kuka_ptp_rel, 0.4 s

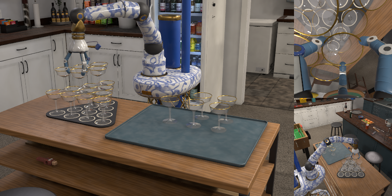R joints -19 47 -59 67 41 81 -33, 616 -110 232, 7 -1 -100, 100 -1 7, 76, tips 0 -47 146, 40 22 147, -40 22 146. Torso joints 589. Base. Camera 1932 956 633, -84 -45 -31, -47 88 -2

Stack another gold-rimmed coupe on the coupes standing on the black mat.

PTP_REL {A1 -0.01, A2 0.07, A3 0.08, A4 0.14, A5 0.03, A6 -0.20, A7 -0.04}
GRIP(79.7)
SET_thumb({thumb_x 0.0, thumb_y -10.0, thumb_z 0.9})
SET_index({index_x 11.9, index_y 8.4, index_z 2.1})
SET_middle({middle_x -11.5, middle_y 8.0, middle_z 2.1})
